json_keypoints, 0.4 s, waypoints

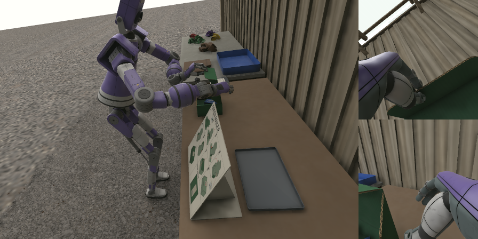R 580 -174 970, 11 69 -72, 94 17 31, 60, tips 15 9 124, 21 84 125, 4 84 125, -13 85 122. L 502 20 1032, 96 -1 -27, -27 0 -96, 0, tips 15 -41 124, 21 -53 126, 3 -54 125, -12 -54 122. Base. Camera 453 -1324 1532, -11 84 -53, 99 4 -13
{"right": {"points": [567.0, -256.5, 1056.1, 542.9, -180.7, 957.7, 617.7, -167.0, 982.4], "thumb": [15.0, 9.4, 124.2], "index": [21.0, 84.3, 125.2], "middle": [3.8, 84.4, 125.2], "ring": [-12.7, 84.9, 121.5]}, "left": {"points": [386.1, 21.1, 1064.0, 498.9, 20.1, 1021.9, 504.3, 20.0, 1041.2], "thumb": [15.1, -40.7, 124.0], "index": [21.4, -53.5, 125.6], "middle": [3.4, -54.2, 124.6], "ring": [-12.2, -53.9, 121.8]}, "base": [0.0, 0.0, 0.000]}

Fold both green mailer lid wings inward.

{"right": {"points": [567.5, -256.7, 1056.8, 543.2, -180.9, 958.3, 618.4, -167.2, 983.2], "thumb": [15.3, 9.9, 124.2], "index": [21.0, 84.4, 125.2], "middle": [3.8, 84.6, 125.2], "ring": [-12.6, 84.4, 121.5]}, "left": {"points": [386.1, 20.8, 981.2, 506.5, 20.2, 985.5, 504.1, 20.2, 1005.3], "thumb": [17.1, -55.3, 119.1], "index": [20.2, -41.7, 120.9], "middle": [4.4, -49.0, 122.5], "ring": [-12.1, -49.4, 119.6]}, "base": [-0.2, 0.1, 0.000]}
